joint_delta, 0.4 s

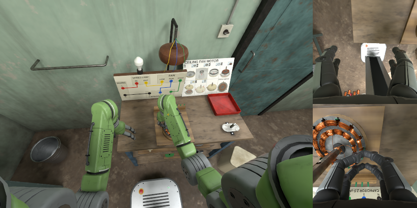R joints -15 -10 43 76 131 131 57, 483 -98 98, 8 0 -100, 1 100 0, 0, tips 18 -5 145, 18 2 145, -18 6 146, -18 -6 146. L joints -7 -47 85 76 117 151 -145, 380 160 186, 0 0 -100, 0 -100 0, 126, tips 18 74 147, 18 -74 147, -18 -74 147, -18 74 147. Torso joints 786. Base. Camera 105 -8 825, 59 -6 -80, -11 -99 0

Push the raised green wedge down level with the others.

R500503483493521468522501t500505499i500494498m500491497r500510497 L500503500497500500500500
